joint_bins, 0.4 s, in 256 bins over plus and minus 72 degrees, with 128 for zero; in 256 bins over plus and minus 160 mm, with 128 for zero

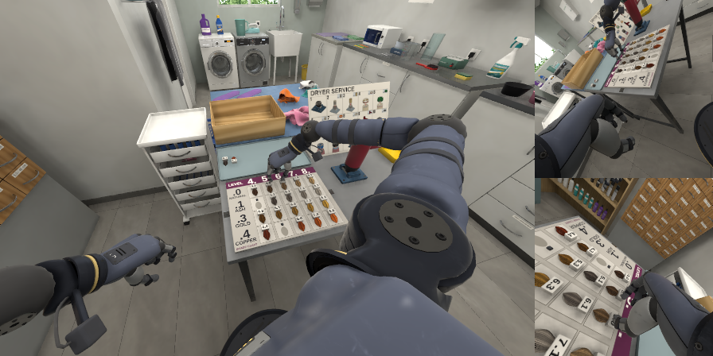R joints 84 88 -104 96 129 -50 -74, 437 -416 43, 5 5 -100, 48 87 7, 19, tips 14 23 124, 15 71 125, 6 43 74, -10 40 66, -21 40 59. L joints 90 46 -99 132 70 -45 21, 372 30 111, 3 -5 -100, -31 95 -5, 18, tips 15 -23 124, 15 -70 125, 6 -44 75, -10 -40 66, -22 -39 59. Torso joints 660. Base. Head -43 46. Camera 105 -52 553, 51 -48 -72, -68 -73 0

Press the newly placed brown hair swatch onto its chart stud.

127 127 127 127 129 129 126 49 128 128 128 128 128 128 128 128 128 128 128 128 128 128 128 128 128 128 128 128 128 128 48 128 128 128 128 128 128 128 128 128 128 128 128 128 128 128 127 128 128 128 128 128
